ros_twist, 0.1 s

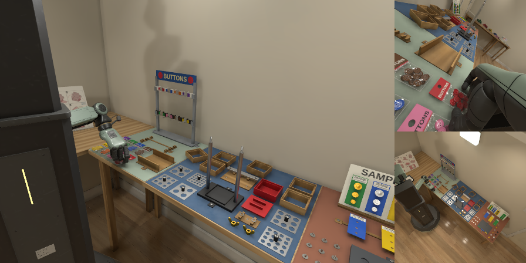R 143 -355 9, 1 -3 -100, -99 -16 0, 33, tips 21 20 133, 21 92 134, 8 52 89, -14 48 79. Base. Camera -827 -32 552, 72 -60 -36, -63 -78 4

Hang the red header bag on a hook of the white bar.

twist: {linear: {x: -0.001, y: 0.001, z: -0.015}, angular: {x: 0.06, y: 0.03, z: 0.00}}
gripper: {position: 0.033}
thumb: {thumb_x: 0.000, thumb_y: 0.000, thumb_z: 0.000}
index: {index_x: 0.000, index_y: 0.000, index_z: 0.000}
middle: {middle_x: 0.000, middle_y: 0.000, middle_z: 0.000}
ring: {ring_x: 0.000, ring_y: 0.000, ring_z: 0.000}
cmd_vel: {linear: {x: 0.000, y: 0.000}, angular: {z: 0.00}}
